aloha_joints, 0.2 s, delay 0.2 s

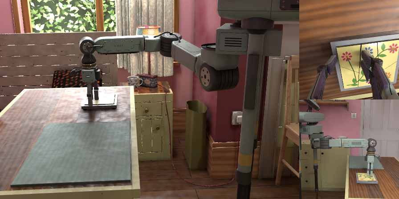R joints 50 100 -91 83 -83 91 16, 805 -99 802, 1 -6 -100, 28 -96 7, 60. Torso joints 558. Base. Camera 37 1240 1279, 33 -90 -30, -94 -34 -1
[0.875, 1.749, -1.590, 1.451, -1.453, 1.597, 0.287, 0.50, 0.558, 0.000, 0.000, 0.000]

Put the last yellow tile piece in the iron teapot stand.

[0.874, 1.762, -1.579, 1.446, -1.442, 1.610, 0.285, 0.84, 0.558, 0.000, 0.000, 0.000]
